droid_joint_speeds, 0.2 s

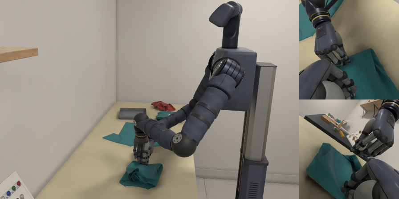R joints 18 25 -52 76 -76 39 91, 426 10 25, 8 47 -88, 15 87 47, 0, tips 13 46 123, 22 48 125, 4 49 125, -12 47 122, -28 49 109. L joints 30 33 -55 101 -126 76 147, 419 111 90, -3 29 -96, -11 95 29, 0, tips 14 -43 123, 22 -52 126, 4 -50 125, -12 -51 122, -28 -53 109. Torso joints 849. Base. Camera 203 1395 726, 15 -96 -24, -99 -16 3

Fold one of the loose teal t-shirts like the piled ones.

[0.00, 0.00, 0.00, 0.00, 0.00, 0.00, 0.00, 1.00, 0.000, 0.000, 0.000, 0.000, 0.000, 0.000, 0.000, 0.000, 0.000, 0.000, 0.000, 0.000, 0.000, 0.000, 0.000, 0.08, -0.24, -0.08, -0.30, 0.00, -0.07, -0.20, 1.00, 0.000, 0.000, 0.000, 0.000, 0.000, 0.000, 0.000, 0.006, 0.000, 0.000, 0.000, 0.000, 0.000, 0.000, 0.000, 0.000, 0.000, 0.000, 0.00]
